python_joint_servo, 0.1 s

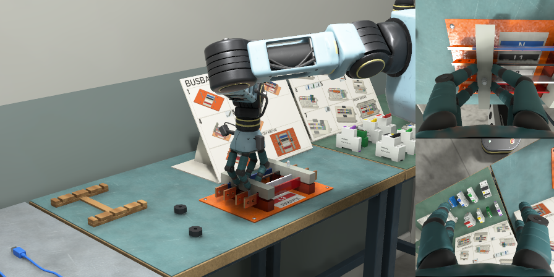R joints 95 39 -82 87 94 -101 -41, 519 -178 1139, 0 0 -100, 0 100 0, 112, tips 19 -66 131, 19 66 131, -19 66 131, -19 -66 131. L joints 41 88 -68 122 -106 68 -30, 346 366 912, 0 0 -100, 41 -91 0, 17, tips 18 16 129, 19 -17 130, -19 -17 130, -19 16 130. Torso joints 785. Base. Camera -1103 994 1511, 90 -32 -30, -34 -94 0
right.servo_j([1.664, 0.674, -1.433, 1.520, 1.634, -1.771, -0.714])
right.gripper.move(0.112)
right.move_thumb(0.019, -0.066, 0.131)
right.move_index(0.019, 0.066, 0.131)
right.move_middle(-0.019, 0.066, 0.131)
right.move_ring(-0.019, -0.066, 0.131)
left.servo_j([0.721, 1.539, -1.189, 2.123, -1.853, 1.186, -0.518])
left.gripper.move(0.017)
left.move_thumb(0.018, 0.016, 0.129)
left.move_index(0.019, -0.017, 0.130)
left.move_middle(-0.019, -0.017, 0.130)
left.move_ring(-0.019, 0.016, 0.130)
torso.move(0.785)
base.move(0.000, 0.000, 0.000)

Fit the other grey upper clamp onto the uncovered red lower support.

right.servo_j([1.664, 0.675, -1.432, 1.521, 1.634, -1.771, -0.714])
left.servo_j([0.715, 1.534, -1.192, 2.118, -1.860, 1.180, -0.517])
left.gripper.move(0.002)
left.move_thumb(0.018, -0.013, 0.113)
left.move_index(0.019, 0.028, 0.095)
left.move_middle(-0.019, 0.028, 0.096)
left.move_ring(-0.019, -0.027, 0.098)
